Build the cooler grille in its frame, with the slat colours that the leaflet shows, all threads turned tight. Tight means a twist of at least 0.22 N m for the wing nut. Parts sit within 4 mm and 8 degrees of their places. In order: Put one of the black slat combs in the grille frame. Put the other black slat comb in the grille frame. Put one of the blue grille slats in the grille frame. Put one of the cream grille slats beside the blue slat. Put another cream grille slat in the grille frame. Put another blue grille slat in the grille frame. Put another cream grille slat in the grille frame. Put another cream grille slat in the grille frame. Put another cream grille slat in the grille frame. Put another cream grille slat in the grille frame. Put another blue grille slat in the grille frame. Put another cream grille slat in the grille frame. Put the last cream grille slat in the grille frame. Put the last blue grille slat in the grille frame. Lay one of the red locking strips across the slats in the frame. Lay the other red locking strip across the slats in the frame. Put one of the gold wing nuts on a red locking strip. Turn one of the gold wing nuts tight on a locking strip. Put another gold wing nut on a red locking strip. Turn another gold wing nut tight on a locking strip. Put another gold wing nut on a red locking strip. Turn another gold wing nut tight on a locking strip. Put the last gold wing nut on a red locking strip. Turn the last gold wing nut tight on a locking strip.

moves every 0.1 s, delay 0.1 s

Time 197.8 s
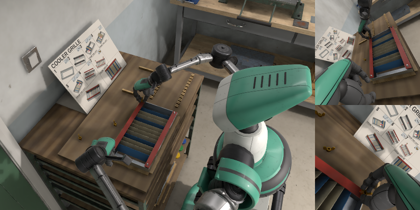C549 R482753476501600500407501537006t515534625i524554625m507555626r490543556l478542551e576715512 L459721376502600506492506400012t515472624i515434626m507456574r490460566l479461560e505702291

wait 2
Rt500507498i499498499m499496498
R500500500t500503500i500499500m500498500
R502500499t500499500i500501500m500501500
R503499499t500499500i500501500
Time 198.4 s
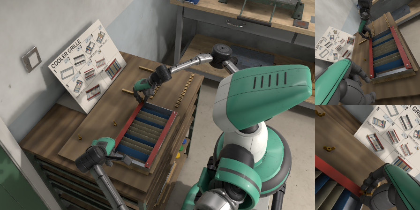C549 R482753476501600500407501537007t515533625i524554625m506555626r490543556l478542551e576715512 L459721376502600506492506400012t515472624i515434626m507456574r490460566l479461560e505702291

R504499500t500498500i500502500m500502500
R505498502t500497500i500502500m500502500
R508497506t500495499i500507499m500506499r500499501l500499501
R512497510t500491499i499513499m500512498r500500503l500498504
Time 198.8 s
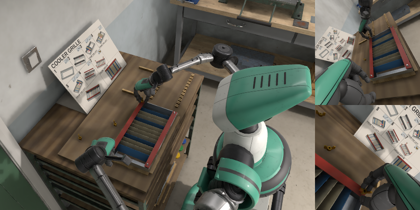C549 R483753476501600500407501536014t515530625i524559626m507560627r490543556l478542551e577715513 L459721376502600506492506400012t515472624i515434626m507456574r490460566l479461560e505702291

R519498510i500513499m499513498r500499504l500499503
R523499504t500496500i499510499r500497505l501498503
R522497495i500502500m500502500r500497504l501499504
R518495489500500500500i499495500m500498501r500498504e510495502
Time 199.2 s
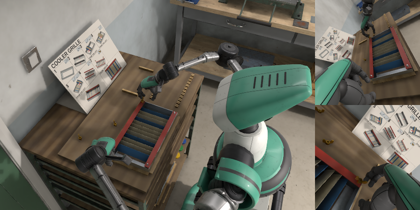C549 R491752479501600500407501537038t514523624i524579625m506574625r490540561l478539556e584715515 L459721376502600506492506400012t515472624i515434626m507456574r490460566l479461560e505702291

R507490488500498500500i499491500m500497501r500500502l500501503
R494486489500496500500i499488499r500500502l501500502
R481489489500493500500i500491499
R473494487500491500500i500495499r500501501
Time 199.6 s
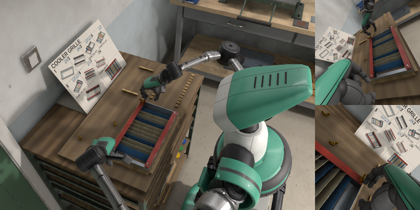C549 R491748474501600500405501532032t514523624i523568625m506571626r490539565l479539560e583713514 L459721376502600506492506400012t515472624i515434626m507456574r490460566l479461560e505702291

R475503488500489500500i501500500r500501501
R482509490500489500500i501503501
R493513499499489501500
R502512510499490501500
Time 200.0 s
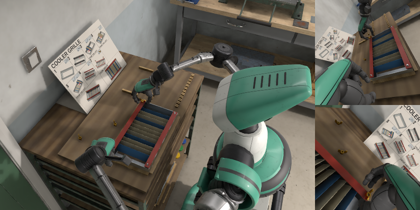C549 R483751470501600500401501517032t515523624i524570625m506571626r490540566l479539560e577714513 L459721376502600506492506400012t515472624i515434626m507456574r490460566l479461560e505702291

R508506523500494501500
R511500529
R516498525500500500500
R520499514
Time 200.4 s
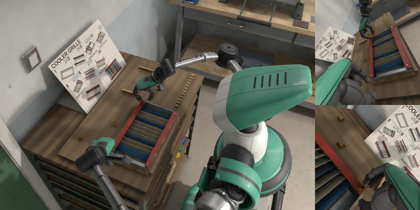C549 R486752479500600500401500512033t515523624i524571626m506571626r490540566l479539560e584716515 L459721376502600506492506400012t515472624i515434626m507456574r490460566l479461560e505702291

R521498502i499498499
R519496493i498495499e513494502
R508490488500498500500i498493499
R496486487500496500500i499493499
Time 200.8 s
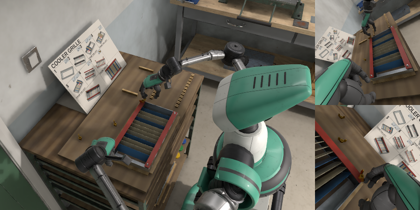C549 R493751480500600500401500512034t515523624i523573626m506571626r490540566l479539560e592715516 L459721376502600506492506400012t515472624i515434626m507456574r490460566l479461560e505702291

R483488484500493500500
R477495482500491499500i501499500
R479503483500490500500i501501500
R486510486500489500500i501502500
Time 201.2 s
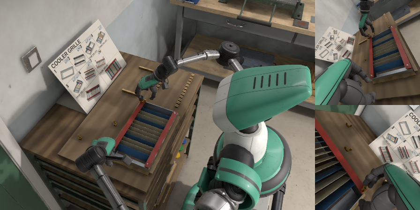C549 R487748473501600500400501501031t515523624i523568625m506571626r490540566l479539560e585713515 L459721376502600506492506400012t515472624i515434626m507456574r490460566l479461560e505702291

R494513497500489500500
R499512510500490500500
R502506524499494501500
R503500531
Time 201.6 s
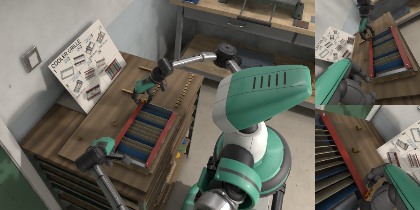C549 R484753475500600500401500486033t515523624i524570625m506571626r490540566l479539560e584716515 L459721376502600506492506400012t515472624i515434626m507456574r490460566l479461560e505702291

R509498529500500500500
R516498519
R521498508i499498500
R520496497
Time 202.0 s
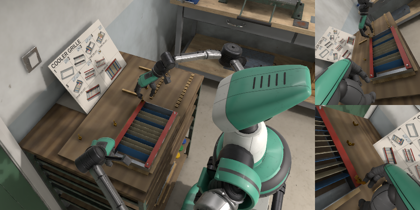C549 R488752483500600500401500486035t515523624i525574626m506571626r490540566l479539560e589716516 L459721376502600506492506400012t515472624i515434626m507456574r490460566l479461560e505702291

R511491490500499500500i499494500
R499487486500497500500i499493499
R488488481500493500500e480494497
R482494477500490500500
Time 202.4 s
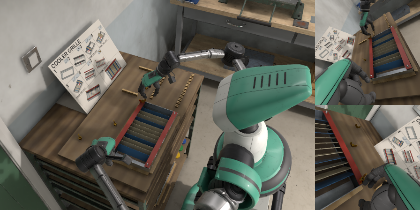C549 R490748478500600500402500482031t515523624i523568625m506571626r490540566l479539560e590715516 L459721376502600506492506400012t515472624i515434626m507456574r490460566l479461560e505702291

R484503478500489500500i501502500
R490511483500489500500
R495513496500490500500
R497512507500490500500
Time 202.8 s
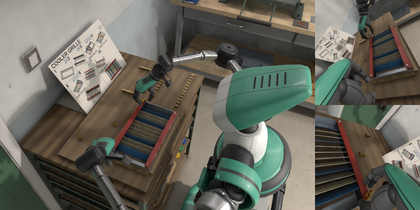C549 R485751472501600500406501467032t515523624i524570625m506571626r490540566l479539560e583716514 L459721376502600506492506400012t515472624i515434626m507456574r490460566l479461560e505702291

R498507508
hold
R500500501
hold
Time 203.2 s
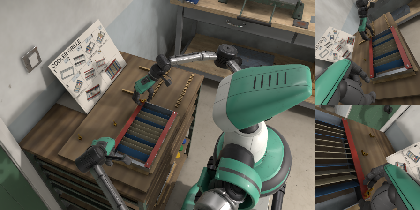C549 R485753474500600500408500462032t515523624i524570625m506571626r490540566l479539560e583717514 L459721376502600506492506400012t515472624i515434626m507456574r490460566l479461560e505702291

R500499503
R499498515
R499498527
R504498529
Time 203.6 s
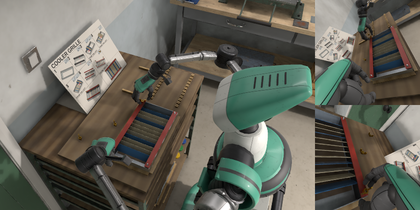C549 R484753477500600500408500462033t515523624i524570625m506572626r490540566l479539560e584717515 L459721376502600506492506400012t515472624i515434626m507456574r490460566l479461560e505702291

R512498523m500498499
R518497513
R520496503500500500500
R513491493500498500500i499494500
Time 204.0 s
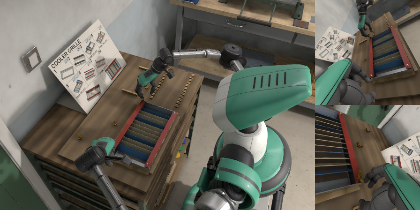C549 R489752485500600500407500462034t515523624i524574626m506570625r490540566l479539560e590717516 L459721376502600506492506400012t515472624i515434626m507456574r490460566l479461560e505702291

R503487486500496500500i499494499
R493489478500493500500i500497500e484495498
R488495474500491500500i501500500
R490503475500489500500i500502500
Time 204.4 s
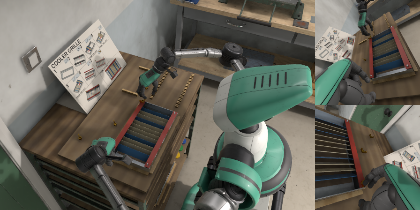C549 R489748479500600500410500456031t515523624i523568625m506570625r490540566l479539560e590716516 L459721376502600506492506400012t515472624i515434626m507456574r490460566l479461560e505702291

R494509481500489500500i500502500
R496513495500489500500
R494512508499490500500
R490507521499494500500
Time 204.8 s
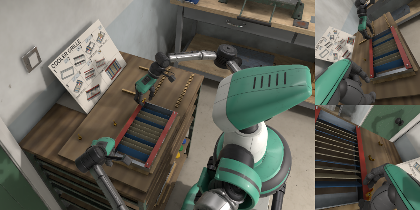C549 R486752473500600500418500442032t515523624i524570625m506570625r490540566l479539560e583717514 L459721376502600506492506400012t515472624i515434626m507456574r490460566l479461560e505702291

R488501528
R494499530
R505498525
R515497517
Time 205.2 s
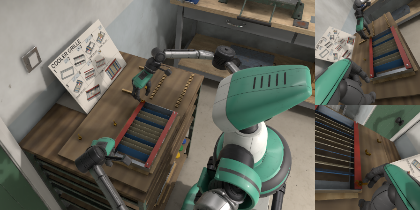C549 R483753483500600499421500439034t515523624i524574626m506570625r490540566l479539560e581718514 L459721376502600506492506400012t515472624i515434626m507456574r490460566l479461560e505702291

R519495508
R514491497501499500500i499494499
R506487487500496500500i500494499
R499489477500493500500i500497500e490494498
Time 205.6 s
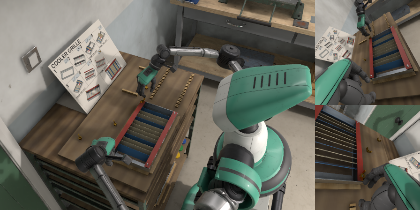C549 R489750486500600500421500439032t515523624i523569625m506570625r490540566l479539560e587718515 L459721376502600506492506400012t515472624i515434626m507456574r490460566l479461560e505702291

R496494472500491500500i501500500
R497503473500490500500i500502500
R499510480500489500500
R497513493500489500500
